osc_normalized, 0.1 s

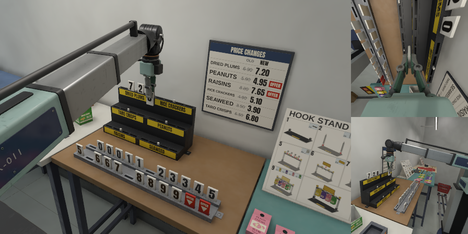R 220 -806 237, 0 0 -100, -1 -100 0, 5. Base. Camera -296 -53 612, 41 -78 -46, -87 -49 5

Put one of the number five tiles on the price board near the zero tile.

[-0.062, -0.117, 0.011, 0.000, 0.000, 0.000, 1.00, 0.000, 0.000, 0.000]
